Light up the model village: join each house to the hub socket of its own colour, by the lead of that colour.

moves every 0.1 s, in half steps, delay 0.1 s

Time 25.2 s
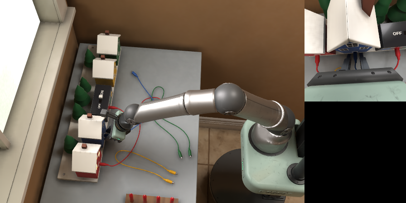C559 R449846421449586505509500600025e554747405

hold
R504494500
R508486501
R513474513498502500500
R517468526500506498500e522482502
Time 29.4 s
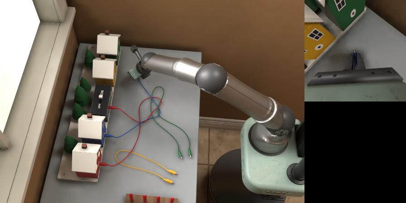C559 R474856506467587536574500568011e544754430

R499476492500498500500
R496462480500492500500
R494450462500484498500
R490440445500476498500
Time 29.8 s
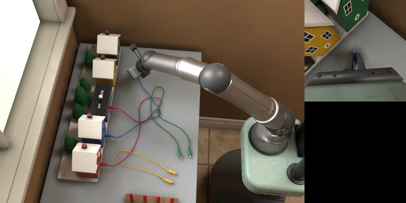C559 R473849502465587534571500571011e547751428

R489440431500472500500
R487450417500468500500
R485466409500466500500
R484480401500466500500e530478481
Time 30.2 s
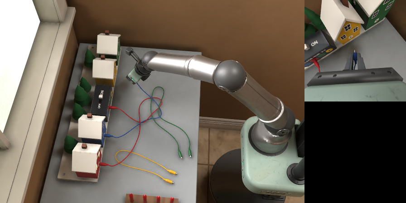C559 R470837486458587526553500585011e556742424

R483492397500466500500e522484480
R481500393498466498500
R481506399498468498500
R482508403500470500500
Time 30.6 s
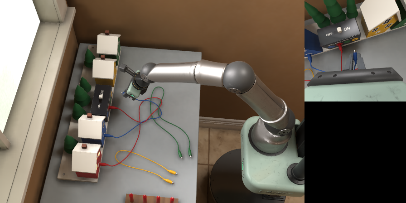C559 R466836463454588514529500596011e562738420

R483514417500474500500
R485524437500480500500
R486530461498486500500
R488530483
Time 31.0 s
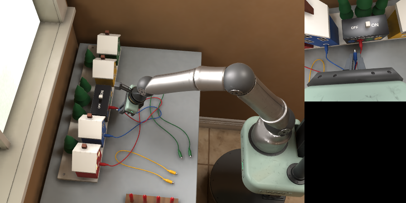C559 R462841445452588505510500600011e561739419

R492528497
R494520499
R496510500
R500504500
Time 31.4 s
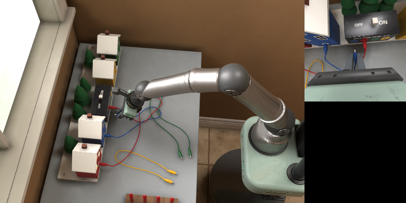C559 R460845445452588504509500600011e558741420

hold
hold
hold
R492500501500500502500
R484500502500500504500
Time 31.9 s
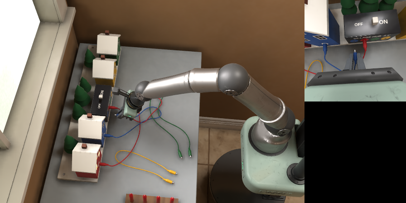C559 R461846445452588504509500600011e558741420

R478500502
R476500502
R478500502
R482500500
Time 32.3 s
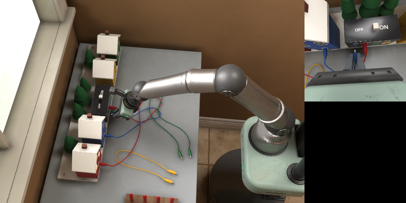C559 R455846446451587504509500600011e555744420

R486500499
R486500501
R486498501
R484500502
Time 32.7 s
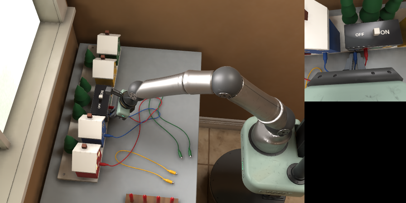C559 R453846446451587504509501600011e553745420

R482500502
R482500502
R484500502
hold
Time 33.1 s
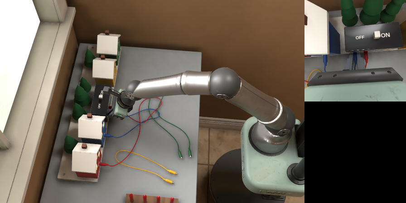C559 R451846446452587504509501600011e552746420

R498500500
R504500500
R506500499
hold
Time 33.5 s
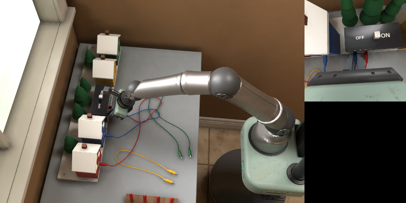C559 R451846446450587504510500600011e553746420

hold
R506498499500500498514
hold
hold
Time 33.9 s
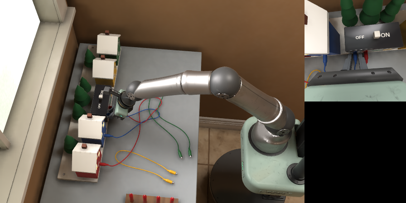C559 R452846446450587504510500600025e553746420

hold
R502498500
R504492500
R514482497500494500500
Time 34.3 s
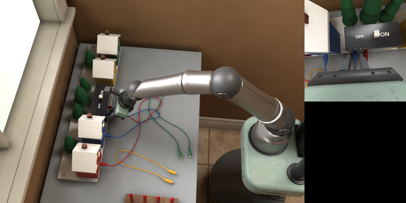C559 R452845446451587504510500600025e554745420

R527470491500486500500
R547462483500476500500
R564464473500464500500e561456528
R579472466500454500500
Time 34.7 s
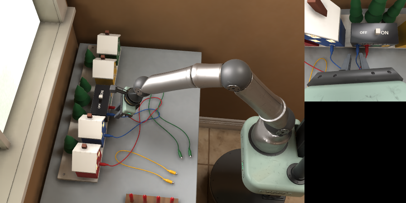C559 R460839443450587497495500600025e560739423

R588484459500446500500
R596494456500440500500
R600500453500438498500
R600502451500440498500
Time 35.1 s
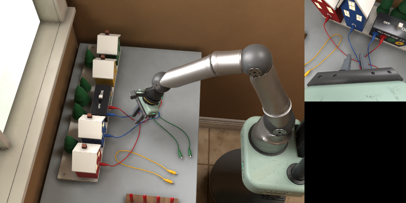C559 R480835433455587478454499589025e575731431

R600502451500440498500
R600502453500438498500
R600504453498438498500
R598504452498440498500
